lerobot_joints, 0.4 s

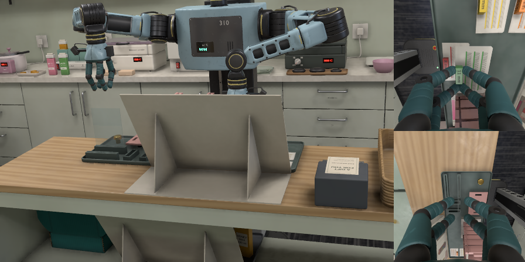R joints 111 56 -100 95 -78 96 39, 492 -277 234, 0 0 -100, -100 -1 0, 16, tips 19 -16 131, 19 16 131, -19 16 131, -19 -17 131. L joints 96 46 -110 122 -97 74 77, 388 136 67, 4 0 -100, 100 -1 4, 7, tips 19 11 130, 19 -12 131, -19 -5 131, -19 6 130. Torso joints 729. Base. Camera 1896 513 555, -90 -31 -30, -30 95 -7
{"right_j1.pos": 111.0, "right_j2.pos": 55.5, "right_j3.pos": -100.2, "right_j4.pos": 95.1, "right_j5.pos": -77.5, "right_j6.pos": 96.0, "right_j7.pos": 38.8, "right_grip.pos": 15, "right_thumb_x.pos": 18.7, "right_thumb_y.pos": -16.2, "right_thumb_z.pos": 130.6, "right_index_x.pos": 18.6, "right_index_y.pos": 16.2, "right_index_z.pos": 131.0, "right_middle_x.pos": -18.6, "right_middle_y.pos": 16.1, "right_middle_z.pos": 130.7, "right_ring_x.pos": -18.6, "right_ring_y.pos": -16.6, "right_ring_z.pos": 131.0, "left_j1.pos": 96.5, "left_j2.pos": 45.7, "left_j3.pos": -110.2, "left_j4.pos": 122.5, "left_j5.pos": -97.2, "left_j6.pos": 74.1, "left_j7.pos": 76.5, "left_grip.pos": 7, "left_thumb_x.pos": 18.8, "left_thumb_y.pos": 11.3, "left_thumb_z.pos": 130.3, "left_index_x.pos": 18.6, "left_index_y.pos": -12.3, "left_index_z.pos": 130.6, "left_middle_x.pos": -18.6, "left_middle_y.pos": -4.9, "left_middle_z.pos": 130.6, "left_ring_x.pos": -18.6, "left_ring_y.pos": 5.8, "left_ring_z.pos": 130.0, "t1.pos": 729.5, "forward.pos": 0.0, "left.pos": 0.0, "turn_left.pos": 0.0}

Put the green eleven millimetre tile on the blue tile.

{"right_j1.pos": 110.8, "right_j2.pos": 55.5, "right_j3.pos": -100.3, "right_j4.pos": 94.9, "right_j5.pos": -77.7, "right_j6.pos": 95.8, "right_j7.pos": 38.6, "right_grip.pos": 15, "right_thumb_x.pos": 18.7, "right_thumb_y.pos": -16.8, "right_thumb_z.pos": 130.7, "right_index_x.pos": 18.6, "right_index_y.pos": 16.1, "right_index_z.pos": 131.1, "right_middle_x.pos": -18.6, "right_middle_y.pos": 16.6, "right_middle_z.pos": 130.7, "right_ring_x.pos": -18.6, "right_ring_y.pos": -17.3, "right_ring_z.pos": 130.3, "left_j1.pos": 97.2, "left_j2.pos": 37.7, "left_j3.pos": -108.4, "left_j4.pos": 137.0, "left_j5.pos": -99.8, "left_j6.pos": 77.7, "left_j7.pos": 96.6, "left_grip.pos": 0, "left_thumb_x.pos": 18.8, "left_thumb_y.pos": -3.3, "left_thumb_z.pos": 123.8, "left_index_x.pos": 18.6, "left_index_y.pos": 10.7, "left_index_z.pos": 119.1, "left_middle_x.pos": -18.6, "left_middle_y.pos": 17.7, "left_middle_z.pos": 117.0, "left_ring_x.pos": -18.6, "left_ring_y.pos": -15.8, "left_ring_z.pos": 117.5, "t1.pos": 730.5, "forward.pos": -0.2, "left.pos": 0.0, "turn_left.pos": 0.0}
